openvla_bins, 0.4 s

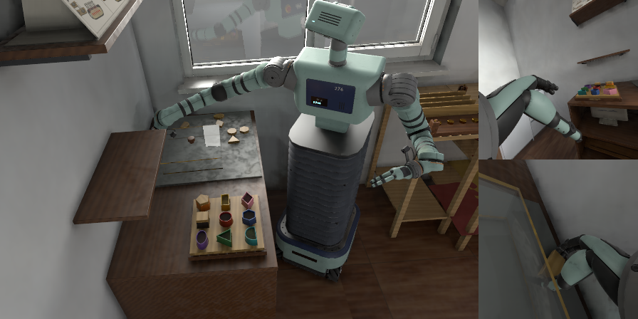R -404 -8 1594, 6 78 63, -81 40 -42, 53, tips 13 6 105, 20 72 106, 5 72 105. L 487 78 1196, -74 44 50, 55 -4 84, 81, tips 13 10 103, 18 -89 104, 3 -90 105. Base. Camera 1005, -6 -77 -63

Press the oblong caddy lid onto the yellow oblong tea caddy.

127 110 113 128 128 128 116 129 142 122 127 119 126 127 119 125 128 128 128 128 128 128 255 128 128 128 128 128 128 128 128 128 128 128 128
